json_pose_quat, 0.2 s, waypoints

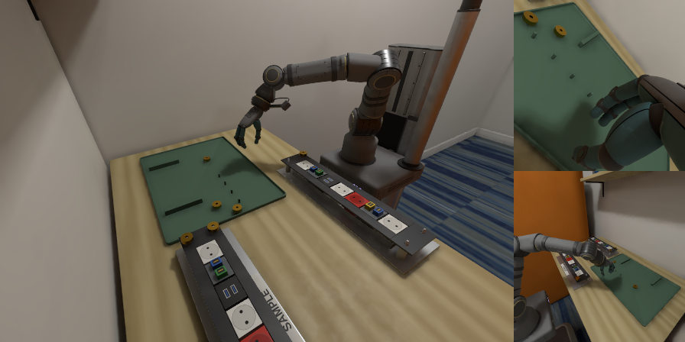R 526 -79 98, -1 0 -100, 100 1 -1, 35, tips 13 16 104, 18 63 106, 4 63 105. Base. Camera 854 552 453, -40 -73 -55, -86 50 -3
{"arm": {"position": [0.526, -0.079, 0.098], "rotation": [0.001, -0.703, -0.711, 0.004], "gripper": 0.035, "thumb": [0.013, 0.016, 0.104], "index": [0.018, 0.063, 0.106], "middle": [0.004, 0.063, 0.105]}, "base": [0.000, 0.000, 0.000]}

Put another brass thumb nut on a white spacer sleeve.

{"arm": {"position": [0.581, -0.128, 0.097], "rotation": [-0.003, -0.695, -0.719, -0.001], "thumb": [0.012, 0.015, 0.104]}}
